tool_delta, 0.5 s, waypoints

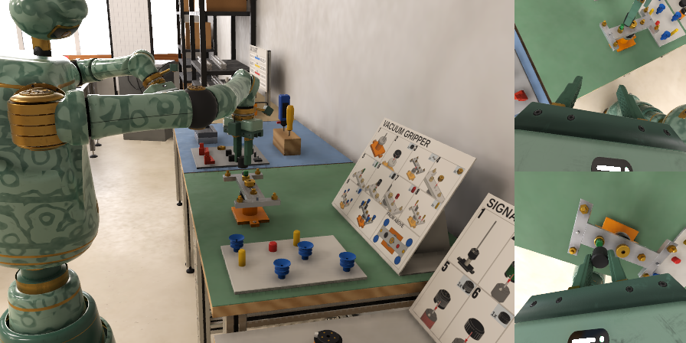R -40 398 1305, -1 100 0, 74 1 -68, 28. L -247 317 1480, 57 77 -28, -44 -1 -90, 64. Base. Camera 555, 0 32 95, 100 0 0

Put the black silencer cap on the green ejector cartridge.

R511501516500499501472 L501500500500500500500 B500500500
